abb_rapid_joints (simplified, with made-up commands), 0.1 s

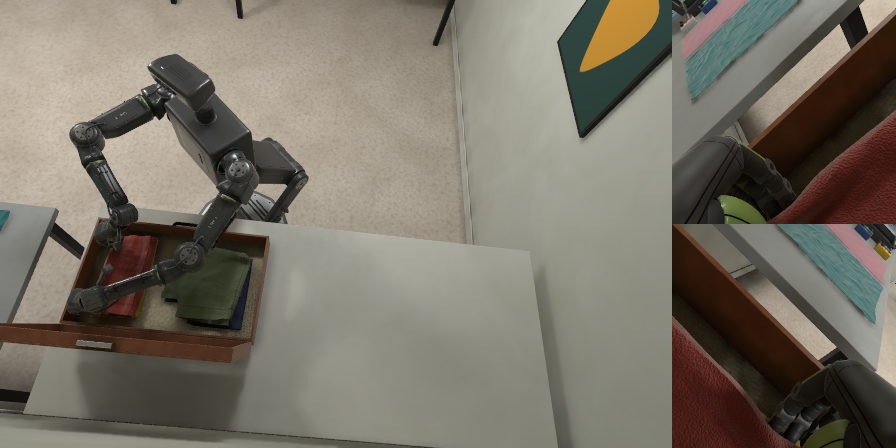R joints 93 2 -104 86 64 -95 123, 500 24 50, -2 2 -100, 80 -60 -3, 16, tips 14 31 124, 22 62 126, 4 62 125, -13 62 122, -29 65 110. L joints 78 25 -72 43 97 -64 -42, 663 175 52, -3 1 -100, -58 81 3, 15, tips 17 -31 124, 21 -62 126, 3 -61 126, -13 -63 122, -29 -64 110. Torso joints 351. Base. Camera 399 913 1516, -36 -27 -90, -74 66 10
T_ROB_R: MoveAbsJ [92.7,1.9,-104.4,86.3,63.6,-95.0,123.0], v10, fine, tool0;
T_ROB_R: g_MoveTo 16.0;
T_ROB_R: Set_thumb [14.4,30.7,123.6];
T_ROB_R: Set_index [22.0,61.6,125.8];
T_ROB_R: Set_middle [4.0,61.9,125.3];
T_ROB_R: Set_ring [-12.9,61.7,122.2];
T_ROB_R: Set_little [-28.9,64.7,110.5];
T_ROB_L: MoveAbsJ [78.2,24.5,-72.3,43.4,97.1,-63.5,-42.5], v10, fine, tool0;
T_ROB_L: g_MoveTo 15.0;
T_ROB_L: Set_thumb [17.2,-31.1,123.8];
T_ROB_L: Set_index [20.8,-61.6,125.9];
T_ROB_L: Set_middle [3.2,-60.5,125.7];
T_ROB_L: Set_ring [-13.4,-63.3,121.9];
T_ROB_L: Set_little [-28.6,-64.2,109.8];
Set_torso [350.8];
Set_base [0.0,0.0,0.0];

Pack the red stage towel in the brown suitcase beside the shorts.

T_ROB_R: MoveAbsJ [92.7,1.8,-104.4,86.3,63.6,-95.0,123.1], v10, fine, tool0;
T_ROB_R: g_MoveTo 33.1;
T_ROB_R: Set_thumb [15.4,23.3,124.6];
T_ROB_R: Set_index [19.8,71.5,124.8];
T_ROB_R: Set_middle [4.0,70.1,124.9];
T_ROB_R: Set_ring [-12.3,67.5,121.1];
T_ROB_R: Set_little [-28.0,68.8,110.2];
T_ROB_L: MoveAbsJ [78.1,24.5,-72.3,43.4,97.2,-63.5,-42.6], v10, fine, tool0;
T_ROB_L: g_MoveTo 32.7;
T_ROB_L: Set_thumb [13.5,-23.0,124.6];
T_ROB_L: Set_index [21.3,-70.6,125.6];
T_ROB_L: Set_middle [4.1,-70.1,124.8];
T_ROB_L: Set_ring [-13.1,-68.1,121.9];
T_ROB_L: Set_little [-28.1,-68.7,109.4];
